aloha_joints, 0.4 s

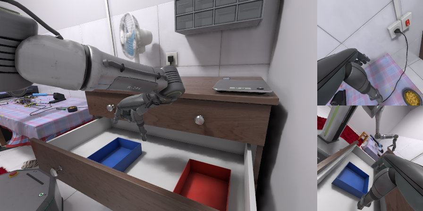R joints -12 71 75 129 -88 -117, 352 -625 624, 14 29 -95, 3 95 30, 84, tips 18 -13 147, 18 125 148, 8 52 89, -12 48 78, -26 46 71. L joints 38 16 101 13 -100 13, 729 265 733, 0 0 -100, -100 0 0, 114, tips 18 13 147, 25 -124 148, 5 -125 149, -15 -125 145, -33 -123 122. Torso joints 517. Camera -29 -967 864, 83 46 -30, 47 -88 -6
[0.670, 0.281, 1.756, 0.223, -1.753, 0.226, 1.00, 0.018, 0.013, 0.147, 0.025, -0.124, 0.148, 0.005, -0.125, 0.149, -0.015, -0.125, 0.145, -0.033, -0.123, 0.122, -0.208, 1.241, 1.316, 2.251, -1.531, -2.035, 0.73, 0.018, -0.013, 0.147, 0.018, 0.125, 0.148, 0.008, 0.052, 0.089, -0.012, 0.048, 0.078, -0.026, 0.046, 0.071, 0.517]

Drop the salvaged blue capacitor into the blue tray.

[0.669, 0.280, 1.757, 0.222, -1.752, 0.225, 1.00, 0.018, 0.013, 0.147, 0.025, -0.124, 0.148, 0.005, -0.125, 0.149, -0.015, -0.125, 0.145, -0.033, -0.123, 0.122, -0.220, 1.263, 1.330, 2.277, -1.524, -2.032, 0.73, 0.018, -0.013, 0.147, 0.018, 0.124, 0.148, 0.008, 0.052, 0.089, -0.012, 0.048, 0.078, -0.025, 0.047, 0.071, 0.506]
